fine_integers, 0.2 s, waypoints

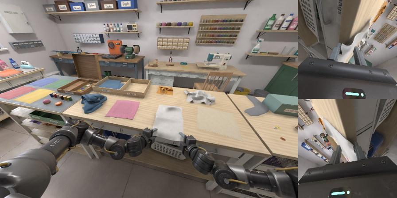R 563 -91 871, 82 38 -43, -47 0 -88, 40. L 560 77 870, 82 -38 -44, 47 -1 88, 41. Base. Camera 136 20 1448, 80 19 -57, 23 -97 0
56300,-9137,87132,-16236,12875,-5891,3983,55978,7653,87025,16315,12814,5913,4054,0,0,0

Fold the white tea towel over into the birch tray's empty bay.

56215,-9161,87412,-16220,12862,-5907,3583,55773,7702,87306,16296,12808,5929,3554,0,0,-5
